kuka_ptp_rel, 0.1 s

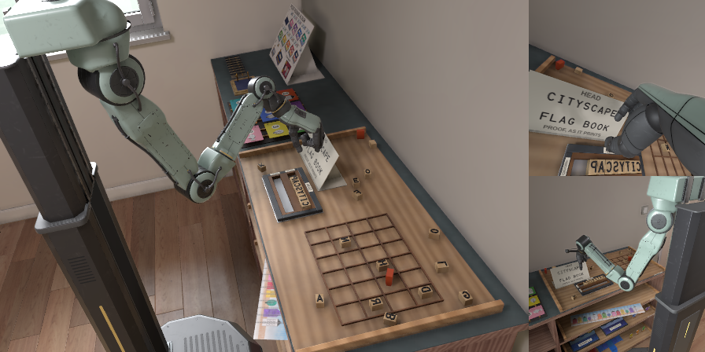R joints -32 14 114 -29 -101 41, 567 209 985, 1 3 -100, 93 -36 0, 22, tips 19 28 149, 20 85 150, 8 53 89, -13 48 79. Torso joints 704. Base. Camera 280 -1024 1802, 9 81 -58, 98 -19 -12

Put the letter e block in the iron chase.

PTP_REL {A1 0.62, A2 3.84, A3 -4.84, A4 -1.96, A5 -1.55, A6 4.62}
GRIP(21.2)
SET_middle({middle_x 0.1, middle_y -1.3, middle_z 1.0})
